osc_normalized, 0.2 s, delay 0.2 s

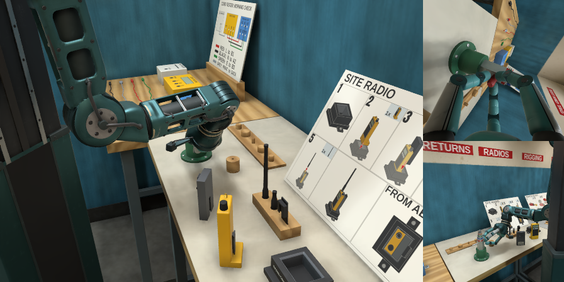R 118 378 95, -56 76 -34, 1 42 91, 13, tips 0 -15 152, 11 6 152, -14 8 152. Base. Camera 514 -451 482, -36 84 -42, 93 37 -5

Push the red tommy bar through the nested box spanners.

[0.000, 0.000, 0.000, 0.000, 0.000, 0.000, 0.56, 0.000, 0.000, 0.000, 0.030, 0.016, -0.001, 0.000, 0.000, 0.000, 0.000, 0.000, 0.000]
